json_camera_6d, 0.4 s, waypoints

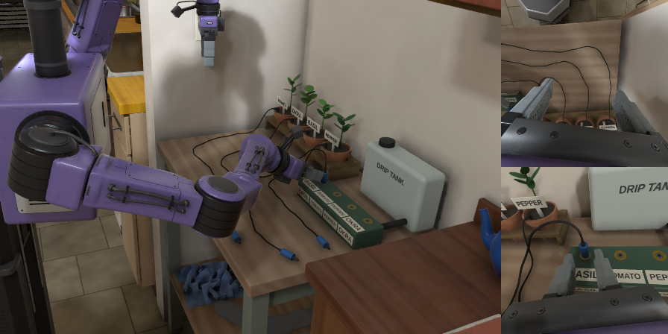R 165 16 1332, 73 23 65, 56 35 -75, 32. L -125 -320 1468, -4 89 45, -16 -45 88, 94. Base. Camera 696, 4 -89 -45
{"right": {"position": [0.165, 0.016, 1.332], "rotation": [0.399, -0.908, -0.132, 0.556, 0.354, -0.752], "gripper": 0.032}, "left": {"position": [-0.125, -0.320, 1.468], "rotation": [-0.987, 0.037, -0.157, -0.156, -0.451, 0.879], "gripper": 0.094}, "base": [0.000, 0.000, 0.000]}

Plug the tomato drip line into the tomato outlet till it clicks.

{"right": {"position": [0.102, 0.021, 1.269], "rotation": [0.347, -0.849, 0.398, 0.804, 0.050, -0.593], "gripper": 0.032}, "left": {"position": [-0.125, -0.320, 1.468], "rotation": [-0.987, 0.037, -0.157, -0.156, -0.452, 0.878], "gripper": 0.094}, "base": [0.000, 0.000, 0.000]}
